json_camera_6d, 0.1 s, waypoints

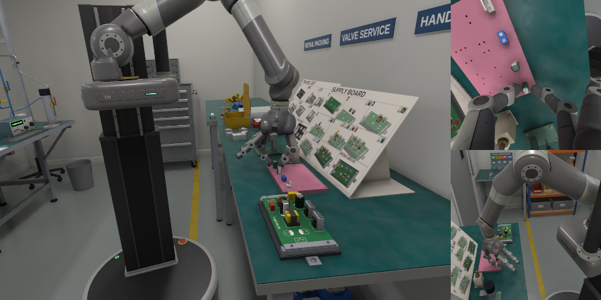R 172 34 885, -1 94 33, -94 -12 32, 19, tips 0 -22 176, 30 122 159, 0 20 178, -30 125 157. Base. Camera 1159, -4 -95 -31
{"arm": {"position": [0.172, 0.034, 0.885], "rotation": [-0.342, 0.310, -0.887, -0.940, -0.121, 0.320], "gripper": 0.019, "thumb": [0.000, -0.022, 0.176], "index": [0.030, 0.122, 0.159], "middle": [0.000, 0.020, 0.178], "ring": [-0.030, 0.125, 0.157]}, "base": [0.000, 0.000, 0.000]}

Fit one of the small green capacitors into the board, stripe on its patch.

{"arm": {"position": [0.171, 0.034, 0.885], "rotation": [-0.345, 0.311, -0.886, -0.939, -0.120, 0.323], "gripper": 0.000, "thumb": [0.000, -0.015, 0.176], "index": [0.030, 0.125, 0.157], "middle": [0.000, 0.013, 0.178], "ring": [-0.030, 0.124, 0.157]}, "base": [0.000, 0.000, -0.001]}
